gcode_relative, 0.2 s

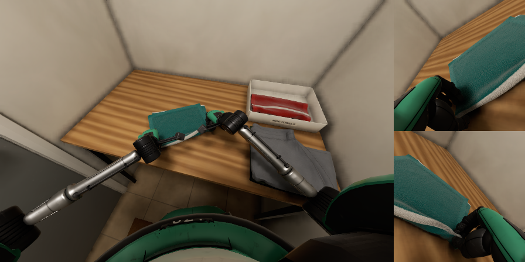R 479 -138 35, 14 4 -99, 97 19 14, 0, tips 18 43 123, 21 60 127, 4 56 126, -12 50 122, -27 51 109. L 419 108 24, 10 4 -99, -96 -27 -11, 29, tips 15 -25 124, 21 -69 125, 4 -69 125, -13 -70 121, -28 -72 109. Base. Head -7 49. Camera 101 -31 529, 59 -7 -80, -12 -99 -1

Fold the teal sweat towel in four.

T2 G91 G1 X0.2 Y0.1 Z-2.5 A0.0 B0.0 C0.0 S29.3
